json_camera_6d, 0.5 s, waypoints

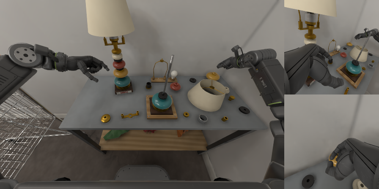R 468 -177 590, -42 18 89, 74 -51 45, 0, tips 14 30 91, 16 46 92, 6 36 61, -8 34 54, -18 33 49. L -163 -83 381, 75 61 27, -40 73 -55, 39, tips 13 -4 105, 12 -74 105, 6 -36 62, -8 -34 55, -18 -33 50. Base. Head 0 48. Camera 477, 0 -67 -74
{"right": {"position": [0.468, -0.177, 0.590], "rotation": [-0.532, -0.843, -0.076, 0.737, -0.506, 0.448], "gripper": 0.000, "thumb": [0.014, 0.030, 0.091], "index": [0.016, 0.046, 0.092], "middle": [0.006, 0.036, 0.061], "ring": [-0.008, 0.034, 0.054], "little": [-0.018, 0.033, 0.049]}, "left": {"position": [-0.163, -0.083, 0.381], "rotation": [0.530, -0.299, -0.793, -0.403, 0.734, -0.546], "gripper": 0.039, "thumb": [0.013, -0.004, 0.105], "index": [0.012, -0.074, 0.105], "middle": [0.006, -0.036, 0.062], "ring": [-0.008, -0.034, 0.055], "little": [-0.018, -0.033, 0.050]}, "base": [0.000, 0.000, 0.000], "head": [0.001, 0.836]}

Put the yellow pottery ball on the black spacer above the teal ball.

{"right": {"position": [0.462, -0.168, 0.675], "rotation": [-0.506, -0.862, -0.031, 0.773, -0.469, 0.428], "gripper": 0.029, "thumb": [0.012, 0.010, 0.091], "index": [0.013, 0.068, 0.092], "middle": [0.005, 0.036, 0.062], "ring": [-0.008, 0.034, 0.055], "little": [-0.018, 0.033, 0.050]}, "left": {"position": [-0.163, -0.084, 0.382], "rotation": [0.530, -0.300, -0.793, -0.403, 0.734, -0.547], "gripper": 0.039, "thumb": [0.013, -0.003, 0.105], "index": [0.012, -0.074, 0.105], "middle": [0.006, -0.037, 0.061], "ring": [-0.008, -0.034, 0.055], "little": [-0.018, -0.033, 0.050]}, "base": [0.000, 0.000, 0.000], "head": [0.004, 0.836]}
